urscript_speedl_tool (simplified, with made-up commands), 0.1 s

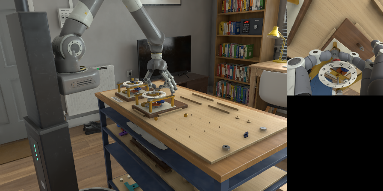R 64 354 1270, 0 100 0, 92 0 -39, 16, tips 0 -22 159, 30 99 174, 0 18 160, -30 99 174. Base. Camera 461, -1 30 95, 100 5 0

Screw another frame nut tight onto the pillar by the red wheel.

speedl(in_tool([-0.001, 0.004, 0.002, 0.00, 0.00, -0.22]), a=5)
rq_move(253)
set_thumb([0.000, -0.065, 0.038])
set_index([0.000, 0.000, 0.000])
set_middle([0.000, 0.081, 0.056])
set_ring([0.000, 0.000, 0.000])
set_base([0.000, 0.000, 0.00])
